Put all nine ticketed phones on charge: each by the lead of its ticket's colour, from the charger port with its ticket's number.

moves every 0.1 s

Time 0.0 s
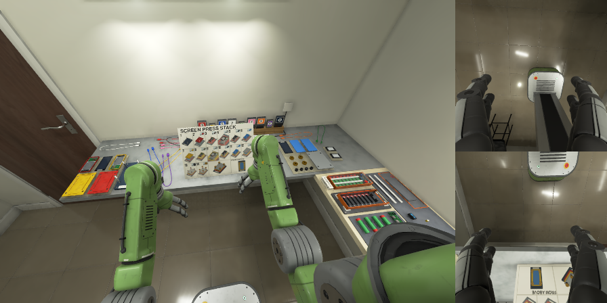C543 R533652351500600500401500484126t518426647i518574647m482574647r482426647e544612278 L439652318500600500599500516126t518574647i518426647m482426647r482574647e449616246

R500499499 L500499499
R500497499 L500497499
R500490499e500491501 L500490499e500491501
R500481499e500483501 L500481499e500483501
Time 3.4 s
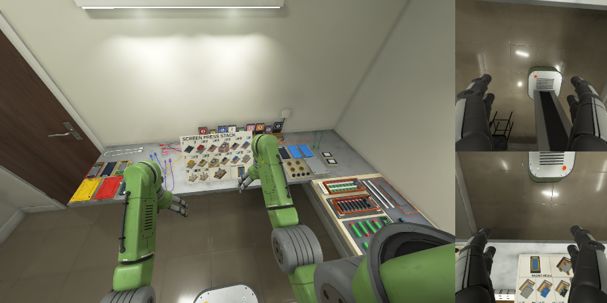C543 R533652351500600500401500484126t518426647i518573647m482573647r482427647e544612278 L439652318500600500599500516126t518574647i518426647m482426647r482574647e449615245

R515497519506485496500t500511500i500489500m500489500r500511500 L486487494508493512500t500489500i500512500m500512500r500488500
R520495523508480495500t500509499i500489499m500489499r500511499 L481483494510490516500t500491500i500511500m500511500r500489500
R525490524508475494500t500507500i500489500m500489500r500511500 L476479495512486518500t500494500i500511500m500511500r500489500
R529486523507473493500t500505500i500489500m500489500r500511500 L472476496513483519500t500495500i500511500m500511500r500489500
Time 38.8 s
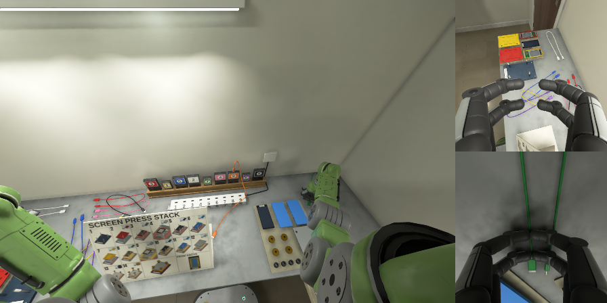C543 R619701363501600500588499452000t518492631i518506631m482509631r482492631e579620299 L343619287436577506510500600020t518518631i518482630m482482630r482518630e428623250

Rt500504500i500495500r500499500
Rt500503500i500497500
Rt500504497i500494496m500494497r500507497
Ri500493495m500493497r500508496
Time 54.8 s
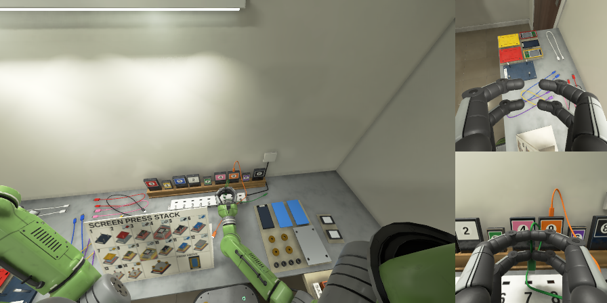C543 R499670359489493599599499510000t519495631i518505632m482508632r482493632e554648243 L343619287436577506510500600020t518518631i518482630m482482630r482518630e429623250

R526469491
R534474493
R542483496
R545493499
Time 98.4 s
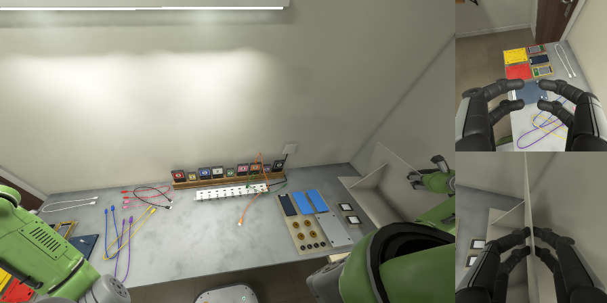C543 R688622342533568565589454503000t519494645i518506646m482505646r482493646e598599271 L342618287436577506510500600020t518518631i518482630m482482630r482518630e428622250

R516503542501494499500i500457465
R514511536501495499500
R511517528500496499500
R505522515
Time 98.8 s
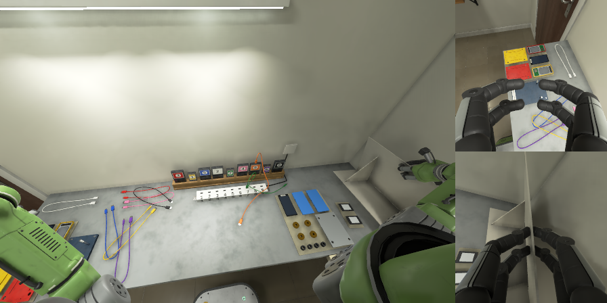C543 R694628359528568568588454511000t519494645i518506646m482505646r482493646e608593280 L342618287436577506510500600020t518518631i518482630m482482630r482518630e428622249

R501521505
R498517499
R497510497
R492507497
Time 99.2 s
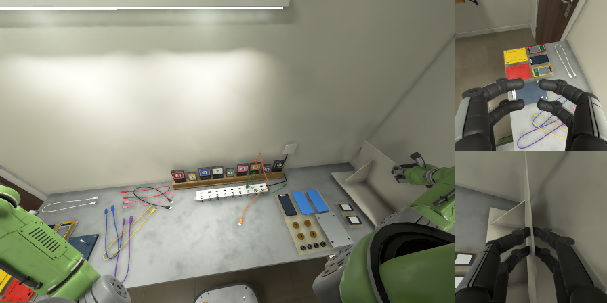C543 R694635359528568568588453511000t519494645i518506646m482505646r482493646e608596281 L342618287436577506510500600020t518518631i518482630m482482630r482518630e428622249

R486507497
R482508497
R483508497
R489505497
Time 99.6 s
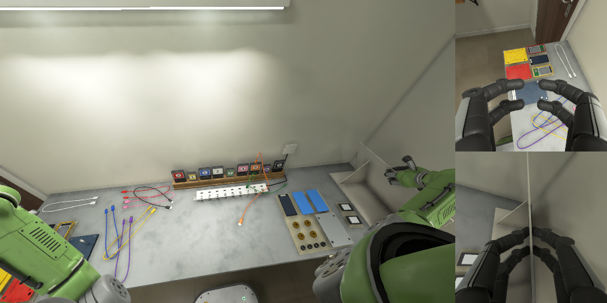C543 R688638359529567568587453510000t519493645i518505646m482505646r482493646e603601279 L342618287436577506510500600020t518518631i518482630m482482630r482518630e429622250

R496503498500500500500
hold
R500500499
R500500499t500522487i500466476m500466477r500533478
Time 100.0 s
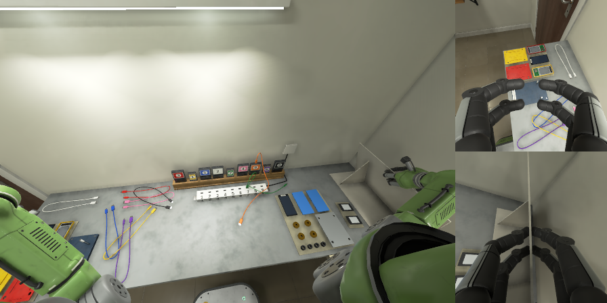C543 R687638358529567568587452510000t519493645i518505646m482505646r482493646e602602279 L342618287436577506510500600020t518518631i518482630m482482630r482518630e429622250

Rt500508496i500487494m500487494r500513494
Rt500499500i500500501m500501500r500500501
Rt500499500i500501500r500499500
Rt500499500i500501500m500501500r500499500
Rt500498500i500501499m500501500r500498499
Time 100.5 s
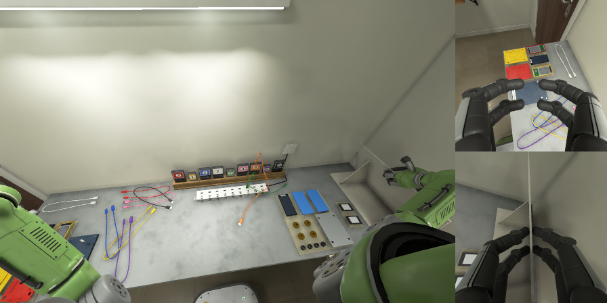C543 R688639359529567568587453510002t519491646i518509647m482509647r482491646e602602279 L342618287436577506510500600020t518518631i518482630m482482630r482518630e429622250

Rt500494500i500506499m500506499r500495499
Rt500488500i500514499m500514499r500489500
Ri500515499m500515499r500489500
Ri500509500m500509500r500491501
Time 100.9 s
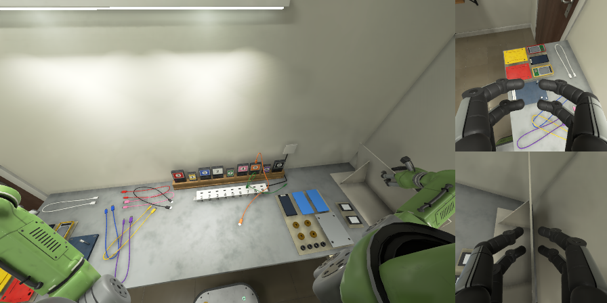C543 R687639358528568568587453510026t519480646i518521646m482521646r482481646e602602279 L342618287436577506510500600020t518518631i518482630m482482630r482518630e428622250

Rm500503500
Rt500499501i500500501
R499497499
R496492499
R493484498
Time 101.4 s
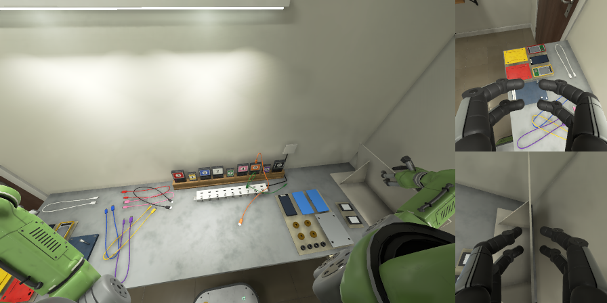C543 R687638358529567568588453510028t519478647i518522647m482523646r482478647e601602279 L342618287436576506510500600020t518518631i518482630m482482630r482518630e428622250

R489475497
R487468497
R490458498
R495453499
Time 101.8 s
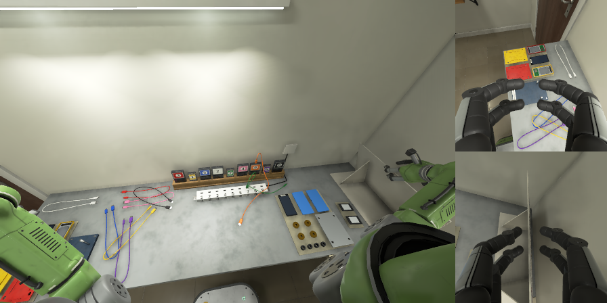C543 R683626358529567568587453510028t519478647i518522647m482523646r482478647e599599278 L342618287436577506510500600020t518518631i518482630m482482630r482518630e429622250

R499465499
Re506501503
hold
hold
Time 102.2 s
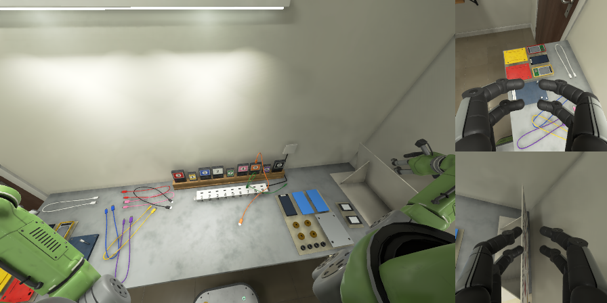C543 R683617358529568568587453510028t519478647i518522647m482523646r482478647e600596279 L342618287436577506510500600020t518518631i518482630m482482630r482518630e429622250

hold
Rt500492502i500507502m500507503r500492502e502504502
Rt500476504i500524504m500524505r500476504e502504502
Rt500459502i500541502m500540502r500459502
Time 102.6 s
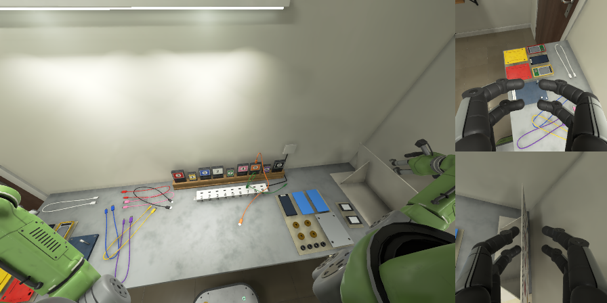C543 R683617358528567568587453510046t519469649i518530649m482531649r482469649e600596279 L342618287436577506510500600020t518518631i518482630m482482630r482518630e428622250

R499499499t500461498i500543497m500542497r500457497
Rt500473496m500530496
Rt500486496m500515496
hold
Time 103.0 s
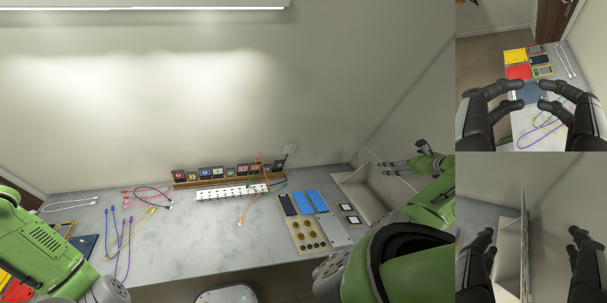C543 R683617358528567568587453510126t519428647i518572647m482573647r482428647e600596279 L342618287436576506510500600020t518518631i518482630m482482630r482518630e428622250

Rr500498500
Ri500501500m500501500
Rt500504500i500498500m500498500r500503500
R492500500498497500500t500513500i500492500m500492500r500509500
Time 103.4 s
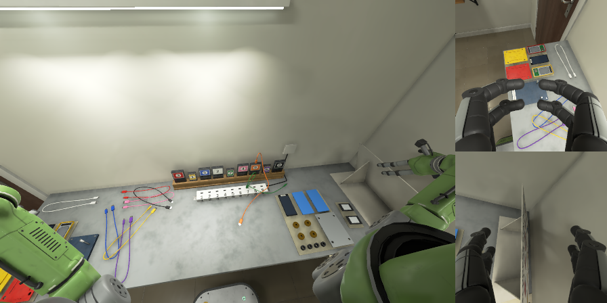C543 R683617358528567568587453510126t519426646i518574646m482574646r482426647e600596279 L342618287436577506510500600020t518518631i518482630m482482630r482518630e428622250

R482501502495493499500t500513500i500488500m500488500r500512500
R467502506492487497500t500510500i500489500m500488500r500511500
R455503508489482495500t500506500i500489500m500489500r500511500
R446509511488477494500t500505500i500489500m500489500r500511500e482507507 Le500499500
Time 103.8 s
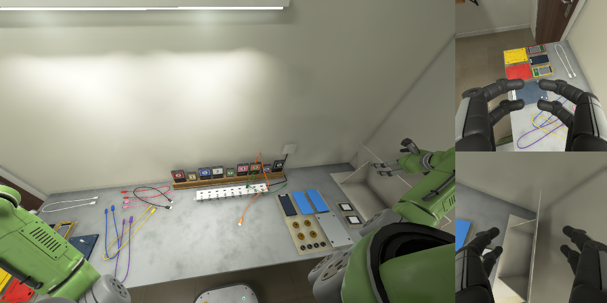C543 R671619360520573565582451529102t519441647i518559647m482559647r482441647e596597280 L342618287436576506510500600020t518518631i518482630m482482630r482518630e428622250

R442515512487475494500t500505500i500489500m500488500r500511500e481509508
R441521512487474494500t500505500i500489500m500488500r500511499
R442523512487474494500t500507500i500488495m500488495r500511495
R442524512488473494500t500508500i500488491m500488490r500512490
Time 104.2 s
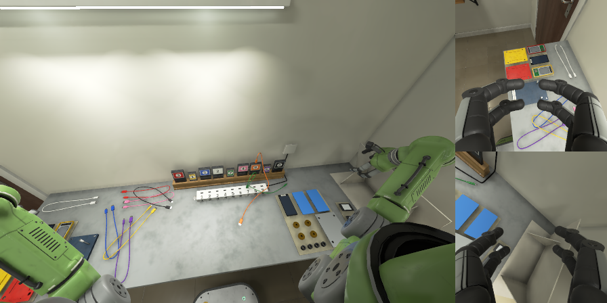C543 R647627365507583555561453564081t519448647i518544646m482544646r482456645e588600283 L342618287436576506510500600020t518518631i518482630m482482630r482518630e429621249

R442524513488473494500t500509499i500488485m500488485r500513485
R441523513488473494500t500509495i500489488m500489488r500511488
R440521513489473494500t500509492i500490493m500490494r500511494
R440521512489472494500t500509489i500490498m500490498r500510499
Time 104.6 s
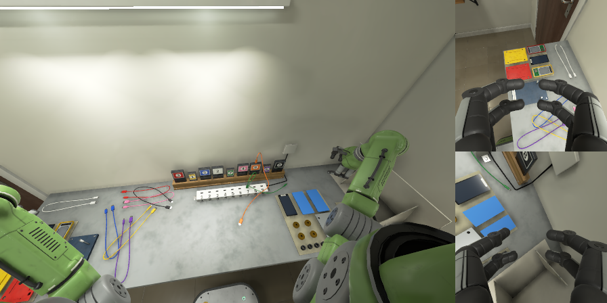C543 R623637370497591542527461588053t519460642i518529631m482529631r482471631e579603287 L342618287436576506510500600020t518518631i518482630m482482630r482518630e429621249

R441522511490472494500t500511489i500489500m500488500r500512500
R443524510490473494500t500510493i500490500m500495500r500505500
R444527510490473493500t500508496i500495500m500495500r500506500
R449533508490473493500t500507499i500496500m500496500
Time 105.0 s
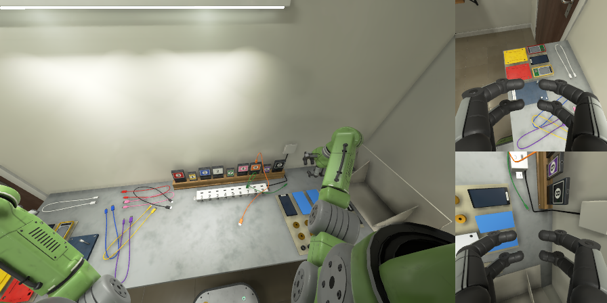C543 R599647374493596525487474596029t519473631i518518631m482520631r482481631e570606292 L343618287436577506510500600020t518518631i518482630m482482630r482518630e429621249

R454541506490474494500t500506500
R463549505489475494500t500505500
R473555504489477494500t500505500
R484553503490480495500t500505500
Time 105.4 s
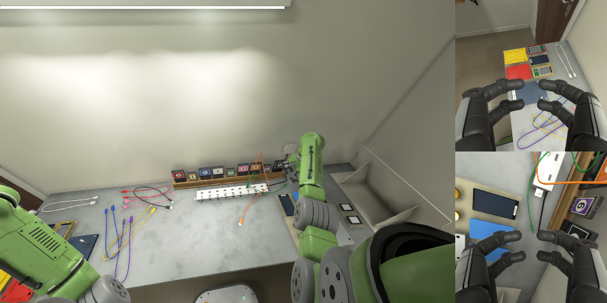C543 R585664376495599510455489589021t519479631i518516631m482516631r482483631e563611298 L343618287436577506510500600020t518518631i518482630m482482630r482518630e429621249

R492546502492484496500t500503498i500496498m500496498r500505498
R497534501496490497500t500501500i500500499m500500499r500501500
R499524499t500501500m500501500
R500512498i500502501
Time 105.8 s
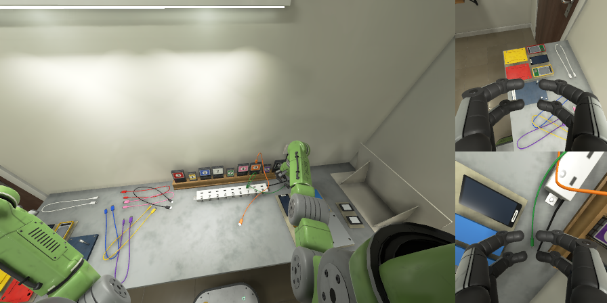C544 R581683377500600499439501579016t519483631i518515630m482515630r482485631e562615302 L343618287436577506510500600020t518518631i518482630m482482630r482518630e429621249

hold
Rr500499500
hold
hold
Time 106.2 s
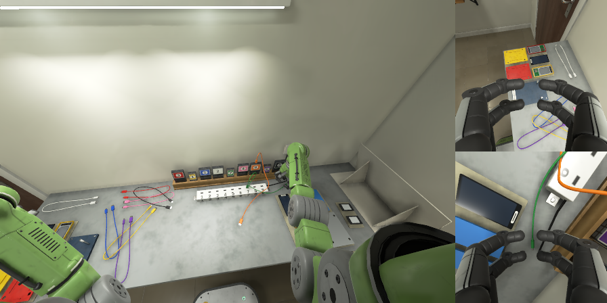C543 R581684377500600500439500579017t519484631i518516631m482516630r482484631e562615302 L343618287436577506510500600020t518518631i518482630m482482630r482518630e429621249

hold
hold
R501499500
hold
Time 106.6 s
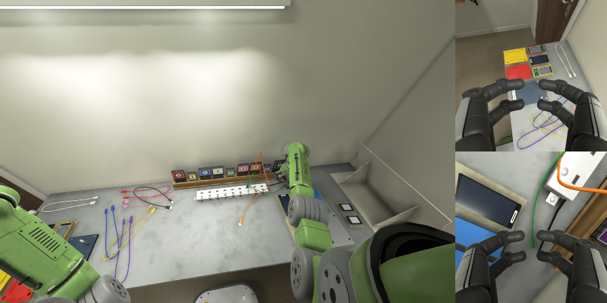C543 R581684377500600500439500579017t519484631i518516631m482516630r482484631e562615302 L343618287436577506510500600020t518518631i518482630m482482630r482518630e429621249

R500500500
hold
hold
R501506499500497500500
